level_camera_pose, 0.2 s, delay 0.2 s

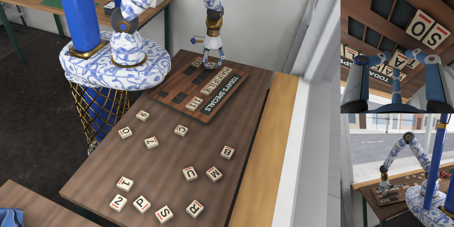R 199 724 1108, 0 99 -11, 60 9 79, 41, tips 0 -26 145, 27 13 146, -27 13 146. Base. Camera 777, 0 69 72, 100 0 0
R550681527500599489560509579041t500500500i500500500m500500500 B500500500

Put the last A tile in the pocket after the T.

R550686527500599489559509580026i494499498m505499498
